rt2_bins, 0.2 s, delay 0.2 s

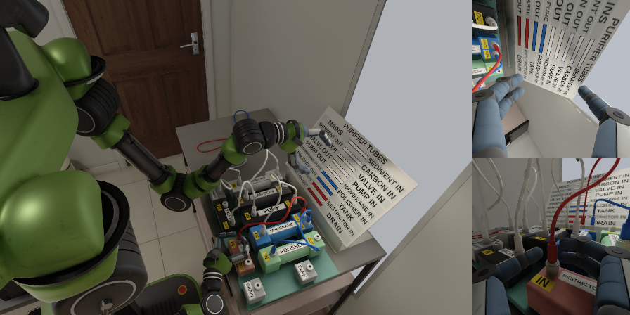R 399 -36 931, 87 47 14, 46 -88 9, 23, tips 0 -20 129, 12 19 130, -12 19 130. L 649 -19 1198, 69 -25 -68, 72 13 69, 86, tips 0 52 146, 12 -51 147, -12 -51 147. Base. Camera 199 -462 1757, 28 66 -70, 92 -39 1

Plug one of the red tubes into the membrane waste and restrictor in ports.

0 109 118 133 128 128 128 200 128 128 128 128 128 128 128 128 128 128 128 128 128 128 128 82 128 128 128 128 128 128 128 128 128 128 128 128
